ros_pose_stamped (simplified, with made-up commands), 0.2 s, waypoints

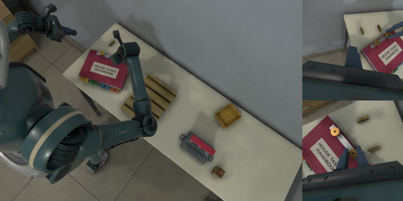R 477 -41 863, 11 50 -86, 98 -19 1, 22. L 432 168 926, 62 -33 -71, -46 -89 1, 0. Base. Camera 98 -436 1755, 31 14 -94, 57 -82 6
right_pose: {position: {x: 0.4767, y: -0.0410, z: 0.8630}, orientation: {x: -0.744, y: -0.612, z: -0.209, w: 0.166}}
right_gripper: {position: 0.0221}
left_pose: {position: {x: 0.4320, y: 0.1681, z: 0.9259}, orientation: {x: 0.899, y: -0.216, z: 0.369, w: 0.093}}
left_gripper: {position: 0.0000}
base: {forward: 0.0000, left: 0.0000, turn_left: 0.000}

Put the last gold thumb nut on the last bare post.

right_gripper: {position: 0.0328}
left_pose: {position: {x: 0.4320, y: 0.1681, z: 0.9257}, orientation: {x: 0.899, y: -0.216, z: 0.369, w: 0.093}}
left_gripper: {position: 0.0005}
base: {forward: 0.0000, left: -0.0001, turn_left: 0.000}
